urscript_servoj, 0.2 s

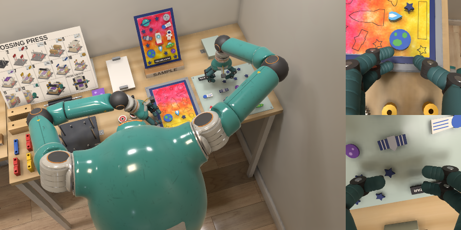R joints 75 84 -83 92 95 -66 -57, 455 -442 41, 0 0 -100, 17 98 0, 46, tips 0 -32 130, 12 31 131, -12 31 131. L joints 72 32 -73 113 -116 55 -85, 333 -118 51, 0 -58 -81, -100 0 0, 26, tips 0 22 145, 12 -21 146, -12 -22 146. Torso joints 472. Base. Camera -483 -23 1381, 52 -10 -85, -26 -96 -4
servoj([1.3012, 1.4680, -1.4484, 1.5998, 1.6617, -1.1527, -0.9888]) # right
rq_move(163) # right
set_thumb([0.000, -0.032, 0.130]) # right
set_index([0.012, 0.031, 0.131]) # right
set_middle([-0.012, 0.031, 0.131]) # right
servoj([1.2636, 0.5602, -1.2795, 1.9748, -2.0329, 0.9654, -1.4872]) # left
rq_move(202) # left
set_thumb([0.000, 0.022, 0.145]) # left
set_index([0.012, -0.021, 0.146]) # left
set_middle([-0.012, -0.022, 0.146]) # left
set_torso([0.472])
set_base([0.000, 0.000, 0.0000])

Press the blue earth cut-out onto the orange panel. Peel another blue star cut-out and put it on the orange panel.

servoj([1.2847, 1.4434, -1.4503, 1.4648, 1.7044, -1.1524, -1.0080]) # right
rq_move(162) # right
servoj([1.2707, 0.4797, -1.2928, 1.8851, -2.0468, 0.9537, -1.4933]) # left
rq_move(201) # left
set_middle([-0.012, -0.022, 0.147]) # left
set_torso([0.473])
set_base([0.000, 0.000, 0.0001])
